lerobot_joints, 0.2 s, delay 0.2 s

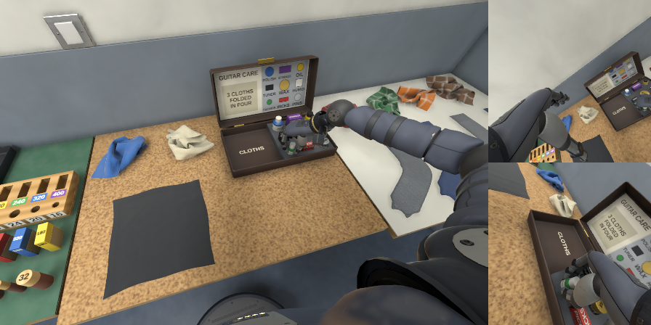R joints 48 64 -64 89 88 -43 -25, 551 -337 53, -1 0 -100, 77 64 -1, 15, tips 15 30 124, 23 58 125, 6 64 125, -10 43 56, -22 41 51. L joints 129 -2 -79 67 -93 101 -112, 500 -96 558, 0 0 -100, -100 0 0, 96, tips 15 12 123, 21 -106 124, 4 -106 125, -13 -107 122, -28 -104 102. Torso joints 740. Base. Head -18 52. Camera 122 -23 625, 59 -19 -79, -31 -95 0
{"right_j1.pos": 48.3, "right_j2.pos": 64.1, "right_j3.pos": -63.7, "right_j4.pos": 89.1, "right_j5.pos": 87.6, "right_j6.pos": -43.4, "right_j7.pos": -24.6, "right_grip.pos": 16, "right_thumb_x.pos": 14.6, "right_thumb_y.pos": 30.3, "right_thumb_z.pos": 123.9, "right_index_x.pos": 23.4, "right_index_y.pos": 57.5, "right_index_z.pos": 124.7, "right_middle_x.pos": 5.8, "right_middle_y.pos": 63.8, "right_middle_z.pos": 125.1, "right_ring_x.pos": -10.0, "right_ring_y.pos": 43.2, "right_ring_z.pos": 55.8, "right_little_x.pos": -21.7, "right_little_y.pos": 41.5, "right_little_z.pos": 51.2, "left_j1.pos": 128.6, "left_j2.pos": -1.8, "left_j3.pos": -78.9, "left_j4.pos": 66.8, "left_j5.pos": -92.9, "left_j6.pos": 100.8, "left_j7.pos": -111.5, "left_grip.pos": 100, "left_thumb_x.pos": 15.0, "left_thumb_y.pos": 12.0, "left_thumb_z.pos": 123.1, "left_index_x.pos": 21.1, "left_index_y.pos": -105.6, "left_index_z.pos": 124.2, "left_middle_x.pos": 4.0, "left_middle_y.pos": -106.2, "left_middle_z.pos": 125.3, "left_ring_x.pos": -12.6, "left_ring_y.pos": -106.9, "left_ring_z.pos": 121.5, "left_little_x.pos": -28.2, "left_little_y.pos": -104.4, "left_little_z.pos": 102.2, "t1.pos": 740.3, "forward.pos": 0.0, "left.pos": 0.0, "turn_left.pos": 0.0, "pan.pos": -17.9, "tilt.pos": 52.0}

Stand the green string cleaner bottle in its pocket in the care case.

{"right_j1.pos": 48.3, "right_j2.pos": 64.1, "right_j3.pos": -63.7, "right_j4.pos": 89.2, "right_j5.pos": 87.6, "right_j6.pos": -43.4, "right_j7.pos": -24.5, "right_grip.pos": 28, "right_thumb_x.pos": 14.6, "right_thumb_y.pos": 23.4, "right_thumb_z.pos": 123.9, "right_index_x.pos": 23.4, "right_index_y.pos": 66.7, "right_index_z.pos": 124.8, "right_middle_x.pos": 5.8, "right_middle_y.pos": 71.1, "right_middle_z.pos": 125.2, "right_ring_x.pos": -10.0, "right_ring_y.pos": 42.4, "right_ring_z.pos": 57.7, "right_little_x.pos": -21.1, "right_little_y.pos": 40.8, "right_little_z.pos": 51.7, "left_j1.pos": 128.6, "left_j2.pos": -1.8, "left_j3.pos": -78.9, "left_j4.pos": 66.8, "left_j5.pos": -92.9, "left_j6.pos": 100.8, "left_j7.pos": -111.5, "left_grip.pos": 100, "left_thumb_x.pos": 15.0, "left_thumb_y.pos": 12.0, "left_thumb_z.pos": 123.1, "left_index_x.pos": 21.1, "left_index_y.pos": -105.6, "left_index_z.pos": 124.2, "left_middle_x.pos": 4.0, "left_middle_y.pos": -106.2, "left_middle_z.pos": 125.3, "left_ring_x.pos": -12.6, "left_ring_y.pos": -106.9, "left_ring_z.pos": 121.5, "left_little_x.pos": -28.2, "left_little_y.pos": -104.4, "left_little_z.pos": 102.2, "t1.pos": 740.3, "forward.pos": 0.0, "left.pos": 0.0, "turn_left.pos": 0.0, "pan.pos": -17.8, "tilt.pos": 52.0}
